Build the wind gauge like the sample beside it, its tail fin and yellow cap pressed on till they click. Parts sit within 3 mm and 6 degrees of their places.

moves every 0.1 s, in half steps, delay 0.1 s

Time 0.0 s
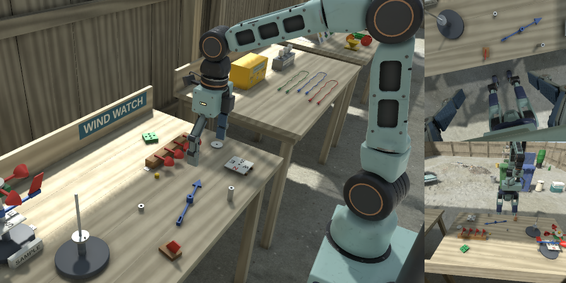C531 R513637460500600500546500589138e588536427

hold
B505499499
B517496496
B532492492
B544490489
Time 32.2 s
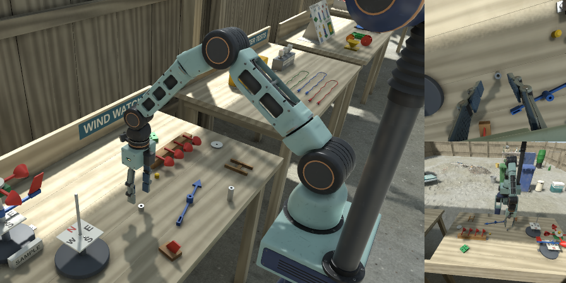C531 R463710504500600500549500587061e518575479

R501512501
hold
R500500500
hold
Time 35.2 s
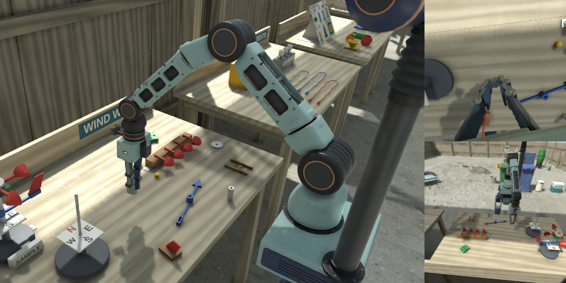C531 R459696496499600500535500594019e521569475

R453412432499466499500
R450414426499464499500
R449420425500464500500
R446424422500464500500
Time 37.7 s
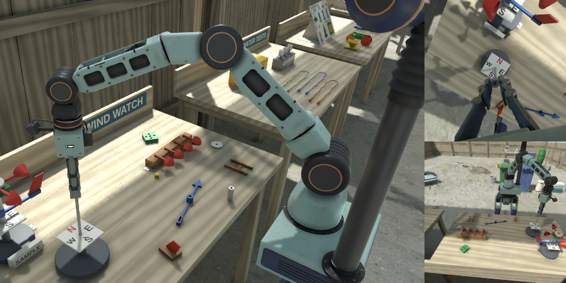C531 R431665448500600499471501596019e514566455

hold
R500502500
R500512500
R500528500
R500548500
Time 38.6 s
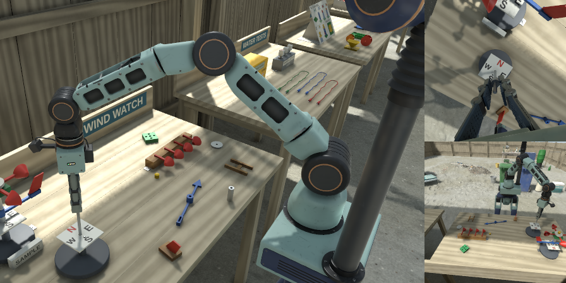C531 R431679448500600500470501596019e510571455

R500570500
R499560501
R499546501
R500530500
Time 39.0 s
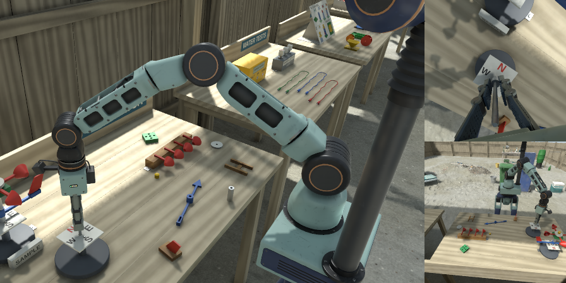C531 R431694448500600500470500595019e506578456

R500518500
R500508500
hold
hold
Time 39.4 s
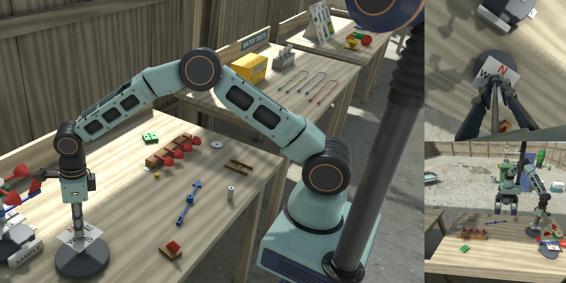C531 R431698448500600500470500595019e504580456

R499500501500500500521
hold
hold
R501500499
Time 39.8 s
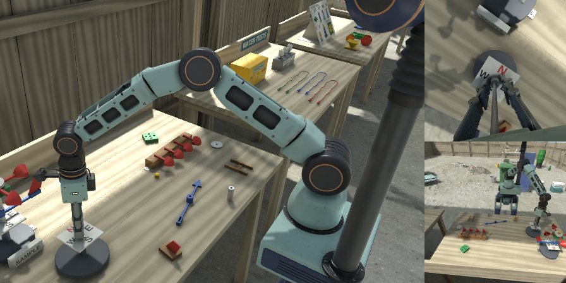C531 R431698448500600500470500595034e504580456

hold
hold
R500492500
R500480500
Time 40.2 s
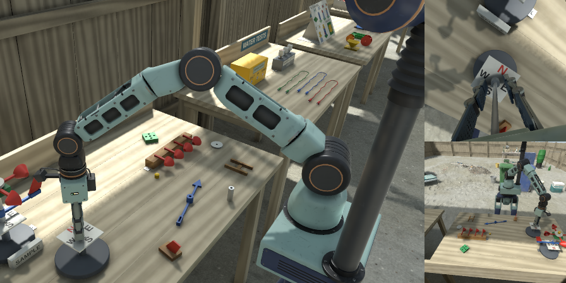C531 R431698448500600500470500595040e504580456

R500458500
R500436500
R501430501
R504446502
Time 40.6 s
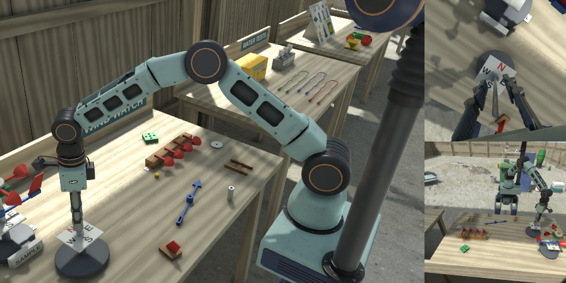C531 R431687448500600500470500595040e507575455

R515466502499492499500
R532480503500480500500
R552492507501464501500
R570502510503444500500e542462529
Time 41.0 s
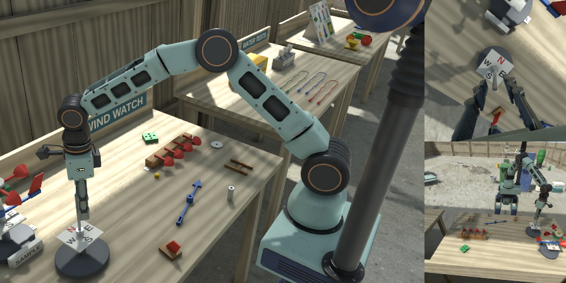C531 R436680449499600500460500592040e512569456

R582510510501430499510
R586516512501420499500
R583518512503414500516
R580520512503412500500
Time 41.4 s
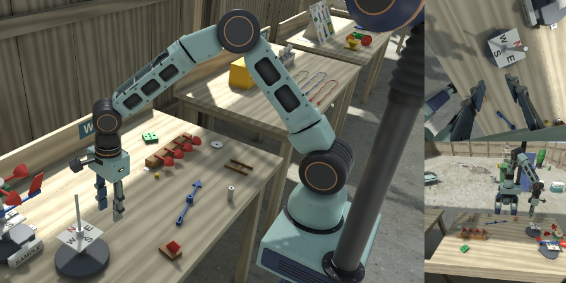C531 R454683452498600501417498556052e523560463

R579524510503410497504
R576526510503410497500
R577530511503410497500
R580534512504412499500
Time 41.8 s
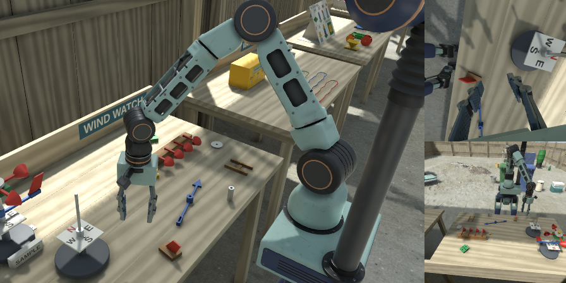C531 R471688454497600502400497491060e532555469

R579538510504416499500
R572542508503426497500
R560544508503442497500
R549546507503458497500
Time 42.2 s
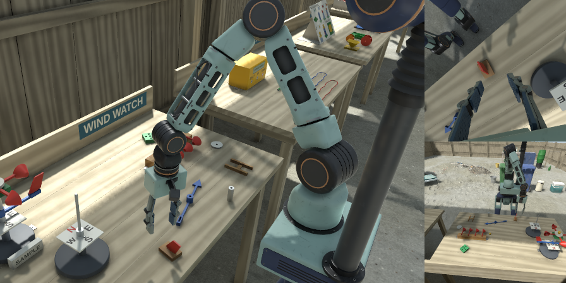C531 R488697456496600502423499436060e537554474

R531540505501474499500
R515530502500488500500
R507518502
R501506501
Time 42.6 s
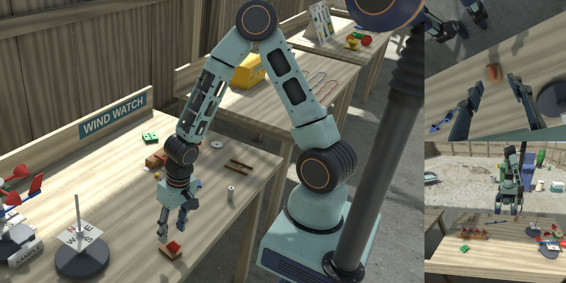C531 R494705457496600502435499424060e534557475

hold
R500500500
hold
R499496501
R497486503
R491474508500500500540
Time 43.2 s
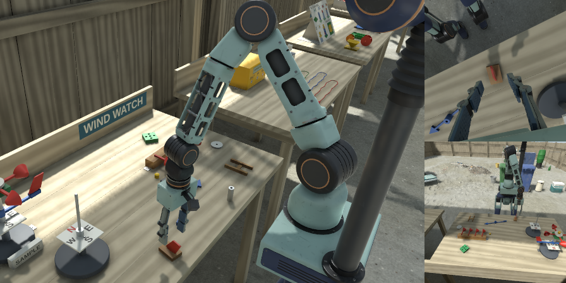C531 R494705457496600503435500424060e534557475

R481462517501500499540
R475464523500500500540
R470474524500500500540
R476490521500500500540
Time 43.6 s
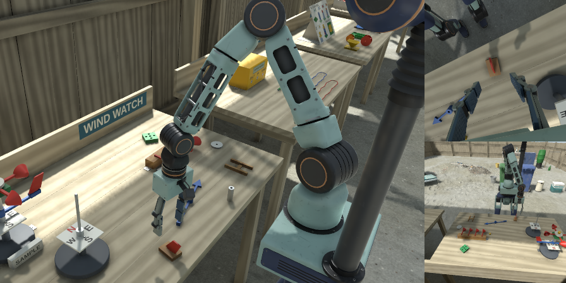C531 R490697460496600503435500424079e539555477

R485502513500500500540
R493506507500500500532
hold
hold
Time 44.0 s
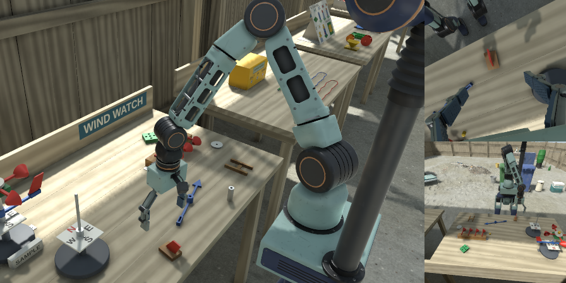C531 R486697464497600503435500424134e539557479

hold
hold
R500488500
R501474499
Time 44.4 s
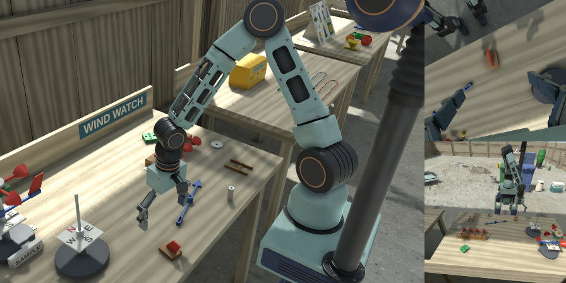C531 R486697464497600503435500424138e539557479

R504472496
R512482492500502500460
R522506483500502500460
R531530475500502500460
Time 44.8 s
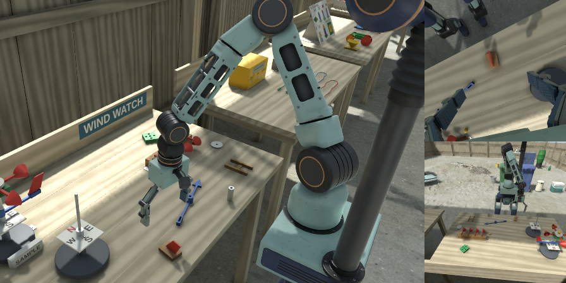C531 R489693462496600503434500425128e543553477

R531548475500502500460
R525556477500504500460
R516548485500502500460
R506528495
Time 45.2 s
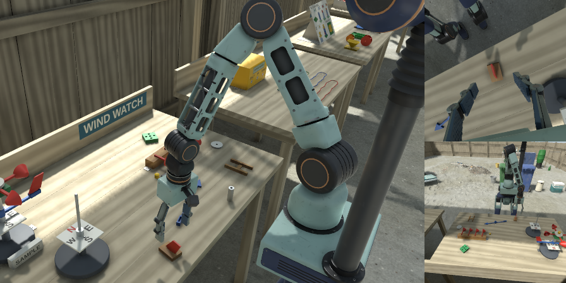C531 R495703457497600503433500426079e537555474

R503512500
hold
R500500500
hold
R500502500500502500494
R500516500
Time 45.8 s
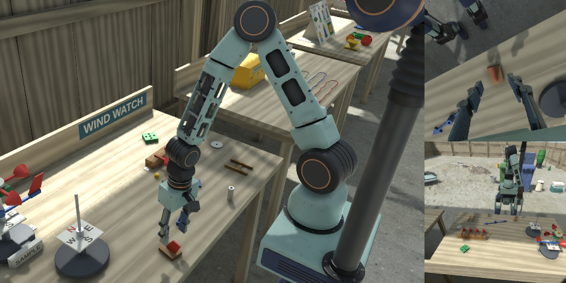C531 R495705457496600503433500426061e533557473

R499530501500500500464
R497540500e467528502
R500544500500500500472e462530499
R500536500e468522491
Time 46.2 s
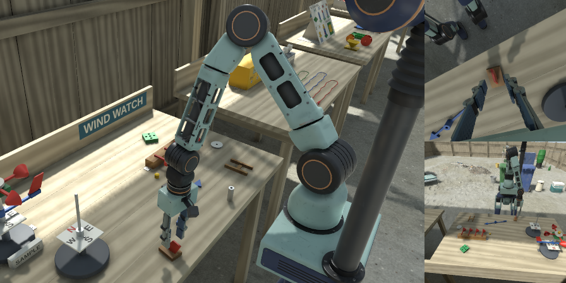C531 R495711457497600503433500426037e528560473

R499522499
R500510500
hold
hold
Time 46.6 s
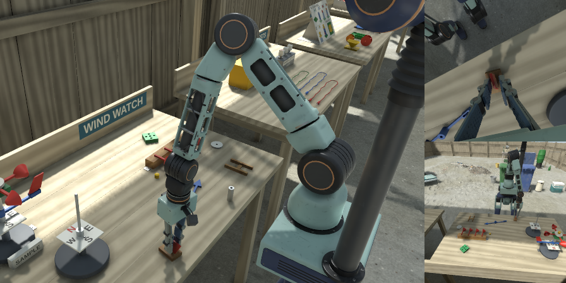C531 R495717457497600503433500426021e523564472

R500498500500500500479
hold
hold
hold
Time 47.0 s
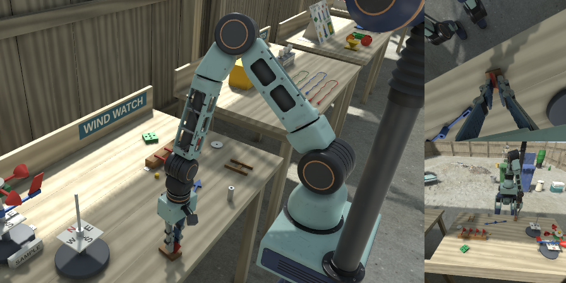C531 R495716457497600503433500426007e524564472

hold
hold
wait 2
R500488500
R500474503500502500500
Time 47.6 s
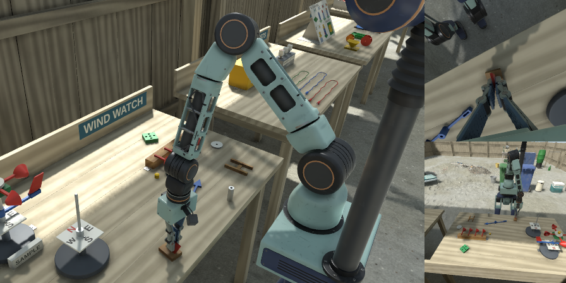C531 R495716457497600503433500426004e524564472

R501468510500508500500
R503468521497518500500
R503470543497536500500
R505476563497554500500
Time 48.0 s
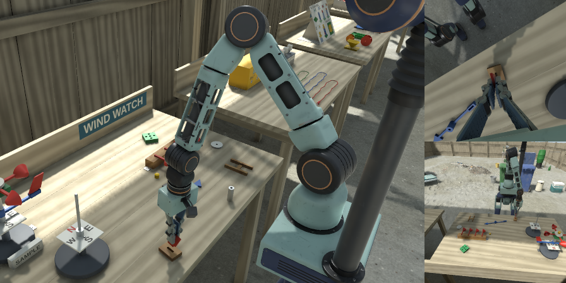C531 R495710459497600503427500431004e530560474

R504484574496572498500
R505492578496582498500
R505500578497580500500
R506504573497572500500
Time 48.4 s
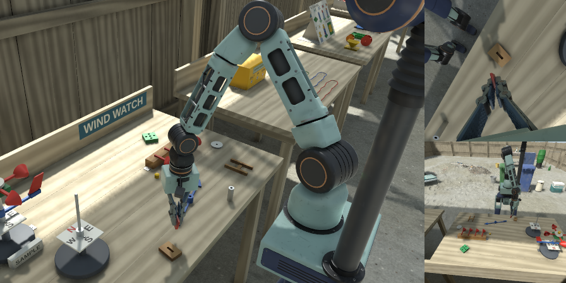C531 R496706475499600501403499476004e538558481

R504510561499556499500
R501516550500540500500
R501520531500524500500
R502518514501510499500
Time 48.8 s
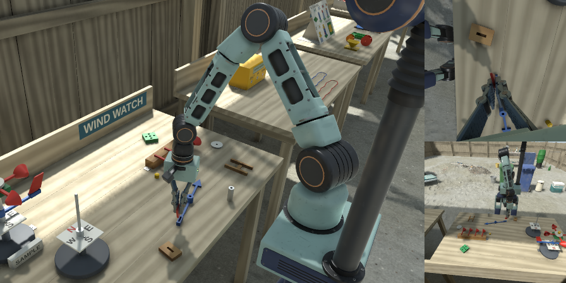C531 R496708488500600500402500520004e540561487

R501510507
R499502501501500501500
hold
hold
